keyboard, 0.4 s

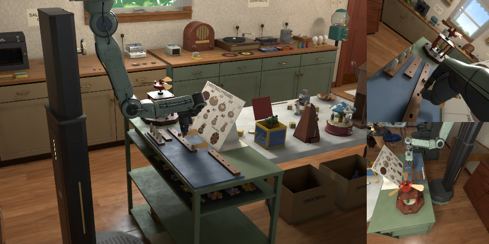R 13 893 2039, -3 100 7, -36 -7 93, 0, tips 19 43 148, 22 68 150, 8 53 77, -13 51 68. Base. Camera 1772, 0 38 92, 100 -1 0

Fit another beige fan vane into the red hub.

> a8 r50 w37 e2 l1
